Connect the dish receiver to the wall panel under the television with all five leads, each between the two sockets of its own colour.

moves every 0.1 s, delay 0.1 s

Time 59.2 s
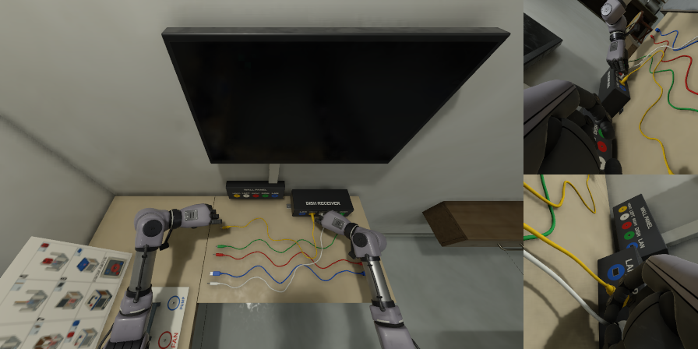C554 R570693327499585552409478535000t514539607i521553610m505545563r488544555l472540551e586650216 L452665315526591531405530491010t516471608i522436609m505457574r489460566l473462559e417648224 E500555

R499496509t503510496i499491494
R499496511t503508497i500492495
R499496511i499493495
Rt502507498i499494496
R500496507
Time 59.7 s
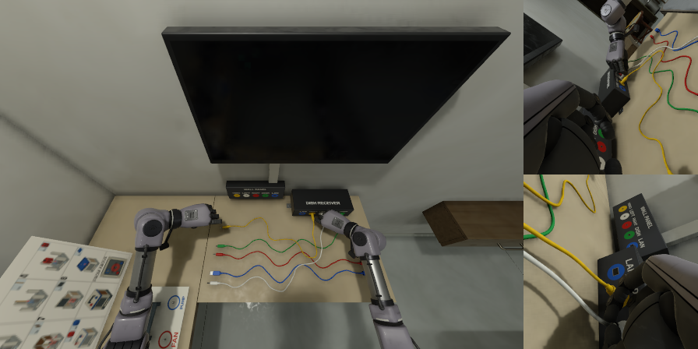C554 R570693328499585552409478535000t514539607i521553610m505545563r488544555l472540551e585650217 L452665315526591531405530491010t516471608i522436609m505457574r489460566l473462559e417648224 E500555

R500497503t502506498
R500499500i500495497
R500500497
R500500497
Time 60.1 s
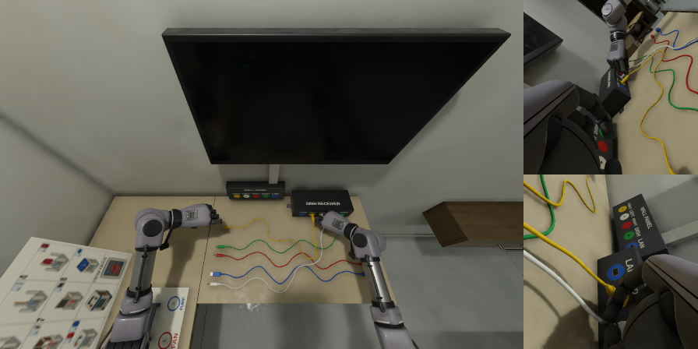C554 R570693327500585553409477535000t514539608i521553610m505545563r488544555l472540551e586650216 L452665315526591531405530491010t516471608i522436609m505457574r489460566l473462559e417649224 E500555

Rt502504499i500496497r500499501
Rm500500501l500500501
Rt503505498i500495497
Ri500494496
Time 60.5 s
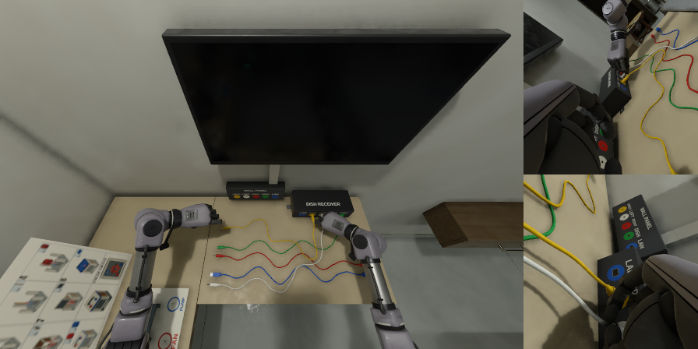C554 R570693327499585553409477535000t514539608i521553610m505545563r488543556l472540551e586650215 L452665316526591531405530491010t516471608i522436609m505457574r489460566l473462559e417649224 E500555

R500501497t503504498i500495497r500500501
R500501496t502499499i500501498m500499504r500499504l500498503
R500500495t502492501i501508499m500498508r500498508l500499504
R500499494t501490502i501510500m500499509r500498508l501498506
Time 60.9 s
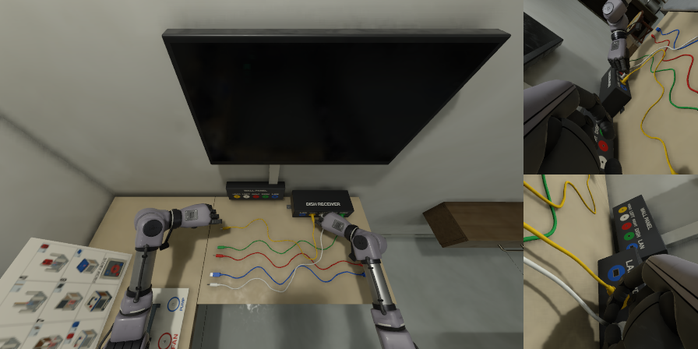C554 R570693326499585553409477535000t515538608i522554609m505544566r488542559l473539554e586650214 L452665316526591532405530491010t516471608i522436609m505457574r489460566l473462559e417649224 E500555

R500496495t501491501i501508501l500499505
R500492496t500496499
R500486493t500499499r500500501
R501477488
